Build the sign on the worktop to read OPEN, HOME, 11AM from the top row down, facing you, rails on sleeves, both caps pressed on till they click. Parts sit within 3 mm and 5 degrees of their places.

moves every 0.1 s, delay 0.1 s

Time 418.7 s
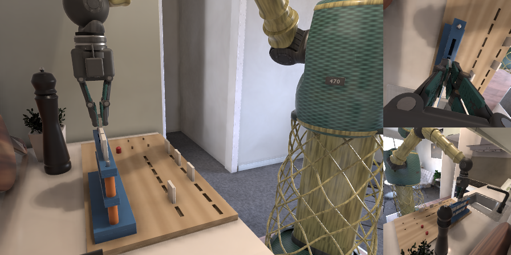C517 R449541396502600501592498539007e533427460

R500505500
R501505500
R500505500
R500505500
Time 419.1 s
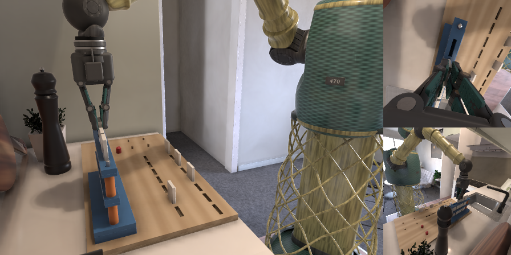C517 R449543396502600501592498538007e533427460

R500505500
R501505500
R501505500
hold
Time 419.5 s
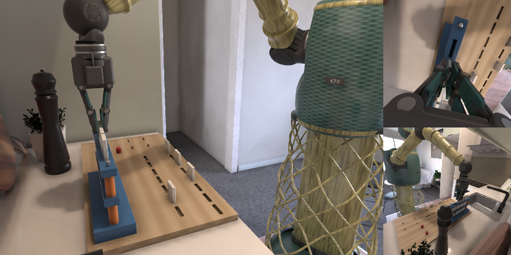C517 R449545396502600501592498538007e532428459

hold
hold
R500500500500500500516
hold
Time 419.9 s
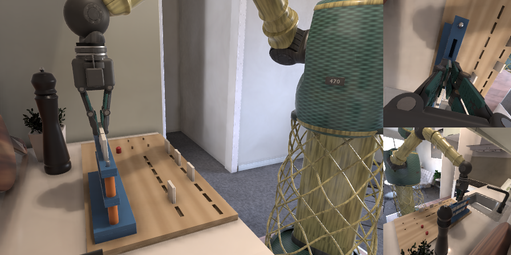C517 R449546396502600501592498538009e532428459

hold
hold
R501499500
R501496500
R501489500
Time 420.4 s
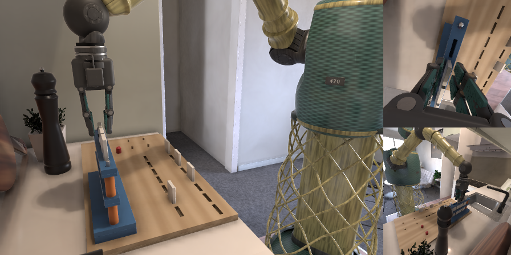C517 R449546396502600501592498538023e533428460

R501482501
R504480505
R509484511
R517491520
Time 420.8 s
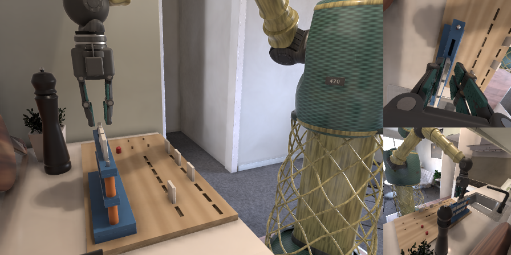C517 R450539397501600501592498538023e535423462

R525498529
R531505537
R533512541
R534520542e512477518
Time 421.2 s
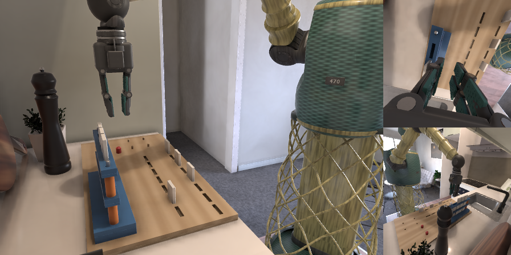C517 R461539411501600501592499538023e543411469

R534529541e507483516
R534534541
R534535541
R534535541501499500500
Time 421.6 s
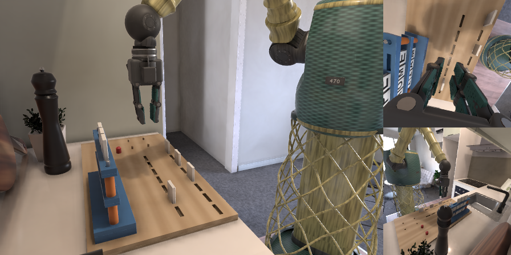C517 R476551429501600501592499538023e545405475

R532534539
R527535533
R520535524
R512532515
